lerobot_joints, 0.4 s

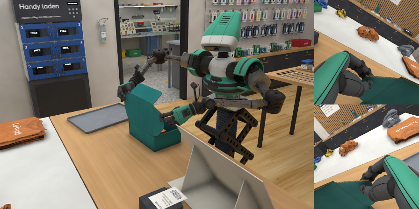R joints 114 56 -117 95 37 -11 138, 680 -156 212, 37 83 -42, 92 -40 1, 0, tips 15 39 124, 23 52 125, 7 54 125, -10 40 61, -21 40 56. L joints 73 61 -63 94 68 -24 84, 678 204 212, 38 -82 -42, -91 -42 -1, 0, tips 15 -40 124, 24 -52 124, 6 -54 126, -10 -40 62, -21 -40 56. Torso joints 222. Base. Camera 1343 1132 706, -53 -77 -35, -82 57 -2
{"right_j1.pos": 114.3, "right_j2.pos": 55.8, "right_j3.pos": -116.6, "right_j4.pos": 95.2, "right_j5.pos": 36.8, "right_j6.pos": -10.8, "right_j7.pos": 137.7, "right_grip.pos": 0, "right_thumb_x.pos": 15.1, "right_thumb_y.pos": 39.4, "right_thumb_z.pos": 123.9, "right_index_x.pos": 23.0, "right_index_y.pos": 51.8, "right_index_z.pos": 125.0, "right_middle_x.pos": 6.7, "right_middle_y.pos": 54.5, "right_middle_z.pos": 124.9, "right_ring_x.pos": -9.6, "right_ring_y.pos": 40.1, "right_ring_z.pos": 61.4, "right_little_x.pos": -20.7, "right_little_y.pos": 39.6, "right_little_z.pos": 55.5, "left_j1.pos": 72.6, "left_j2.pos": 61.0, "left_j3.pos": -63.0, "left_j4.pos": 94.1, "left_j5.pos": 68.5, "left_j6.pos": -24.3, "left_j7.pos": 84.2, "left_grip.pos": 0, "left_thumb_x.pos": 14.9, "left_thumb_y.pos": -39.9, "left_thumb_z.pos": 123.8, "left_index_x.pos": 23.6, "left_index_y.pos": -52.4, "left_index_z.pos": 124.4, "left_middle_x.pos": 6.0, "left_middle_y.pos": -54.5, "left_middle_z.pos": 125.8, "left_ring_x.pos": -9.8, "left_ring_y.pos": -40.1, "left_ring_z.pos": 62.2, "left_little_x.pos": -20.8, "left_little_y.pos": -39.9, "left_little_z.pos": 56.2, "t1.pos": 222.4, "forward.pos": 0.0, "left.pos": 0.0, "turn_left.pos": 0.0}

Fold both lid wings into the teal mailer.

{"right_j1.pos": 100.5, "right_j2.pos": 57.1, "right_j3.pos": -99.2, "right_j4.pos": 113.4, "right_j5.pos": 16.6, "right_j6.pos": -49.0, "right_j7.pos": 157.4, "right_grip.pos": 0, "right_thumb_x.pos": 16.4, "right_thumb_y.pos": 52.4, "right_thumb_z.pos": 119.3, "right_index_x.pos": 21.5, "right_index_y.pos": 44.9, "right_index_z.pos": 122.2, "right_middle_x.pos": 6.0, "right_middle_y.pos": 47.3, "right_middle_z.pos": 121.2, "right_ring_x.pos": -9.6, "right_ring_y.pos": 40.1, "right_ring_z.pos": 57.6, "right_little_x.pos": -20.8, "right_little_y.pos": 39.8, "right_little_z.pos": 52.8, "left_j1.pos": 59.9, "left_j2.pos": 59.0, "left_j3.pos": -52.3, "left_j4.pos": 113.6, "left_j5.pos": 20.8, "left_j6.pos": -49.0, "left_j7.pos": 130.9, "left_grip.pos": 0, "left_thumb_x.pos": 16.1, "left_thumb_y.pos": -53.5, "left_thumb_z.pos": 119.2, "left_index_x.pos": 22.5, "left_index_y.pos": -47.9, "left_index_z.pos": 122.5, "left_middle_x.pos": 5.4, "left_middle_y.pos": -45.2, "left_middle_z.pos": 121.7, "left_ring_x.pos": -9.7, "left_ring_y.pos": -40.9, "left_ring_z.pos": 57.5, "left_little_x.pos": -21.2, "left_little_y.pos": -40.9, "left_little_z.pos": 52.8, "t1.pos": 223.3, "forward.pos": -0.2, "left.pos": 0.0, "turn_left.pos": 0.0}
